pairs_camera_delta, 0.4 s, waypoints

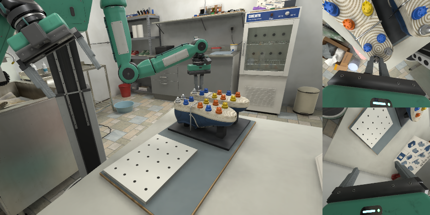R -198 -66 389, 52 82 23, 83 -56 10, 110. L 201 -110 932, 7 93 36, -99 10 -7, 16. Base. Camera 439, -7 -92 -38

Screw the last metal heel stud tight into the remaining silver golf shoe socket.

R: position x=+0 y=+0 z=+0 | L: position x=+1 y=+0 z=+0 rotation rx=+2.1 ry=+28.1 rz=+10.7 grip=-16 | base forward=+0 left=+0 turn_left=+0.0
